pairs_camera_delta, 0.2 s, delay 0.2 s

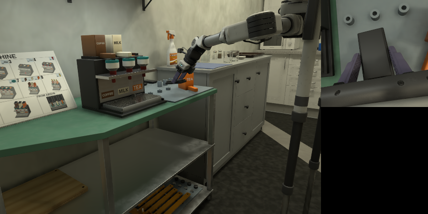R 90 -144 1281, -45 71 54, 57 -24 79, 57. Base. Camera 1103, -3 -96 -27

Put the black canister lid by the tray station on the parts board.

position x=-13 y=+10 z=+17 rotation rx=+3.9 ry=-0.7 rz=+5.1 grip=-17 | base forward=+0 left=+0 turn_left=+0.0
